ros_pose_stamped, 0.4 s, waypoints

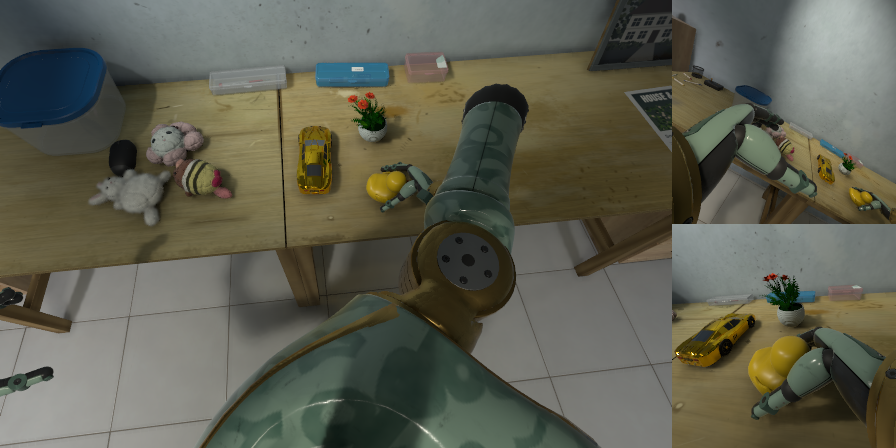R 261 -431 781, 64 42 -64, 55 -84 -1, 81, tips 13 -10 103, 18 89 104, 4 89 106. L 379 105 1037, -17 -95 -26, -98 18 -3, 81, tips 12 11 103, 17 -89 104, 4 -89 105. Camera 94 -51 1398, 28 -36 -89, -78 -63 0
right_pose: {position: {x: 0.2610, y: -0.4310, z: 0.7813}, orientation: {x: -0.869, y: -0.257, z: -0.404, w: 0.123}}
right_gripper: {position: 0.0806}
right_thumb: {thumb_x: 0.0127, thumb_y: -0.0097, thumb_z: 0.1034}
right_index: {index_x: 0.0178, index_y: 0.0887, index_z: 0.1042}
right_middle: {middle_x: 0.0039, middle_y: 0.0893, middle_z: 0.1055}
left_pose: {position: {x: 0.3794, y: 0.1052, z: 1.0369}, orientation: {x: 0.498, y: -0.617, z: 0.400, w: 0.460}}
left_gripper: {position: 0.0806}
left_thumb: {thumb_x: 0.0123, thumb_y: 0.0110, thumb_z: 0.1029}
left_index: {index_x: 0.0175, index_y: -0.0890, index_z: 0.1039}
left_middle: {middle_x: 0.0036, middle_y: -0.0893, middle_z: 0.1049}

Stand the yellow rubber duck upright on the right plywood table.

right_pose: {position: {x: 0.2568, y: -0.4334, z: 0.7888}, orientation: {x: -0.869, y: -0.261, z: -0.402, w: 0.124}}
right_thumb: {thumb_x: 0.0128, thumb_y: -0.0102, thumb_z: 0.1033}
right_index: {index_x: 0.0179, index_y: 0.0892, index_z: 0.1041}
right_middle: {middle_x: 0.0039, middle_y: 0.0897, middle_z: 0.1055}
left_pose: {position: {x: 0.3793, y: 0.1049, z: 1.0369}, orientation: {x: 0.498, y: -0.617, z: 0.399, w: 0.460}}
left_index: {index_x: 0.0174, index_y: -0.0891, index_z: 0.1038}
left_middle: {middle_x: 0.0036, middle_y: -0.0894, middle_z: 0.1049}
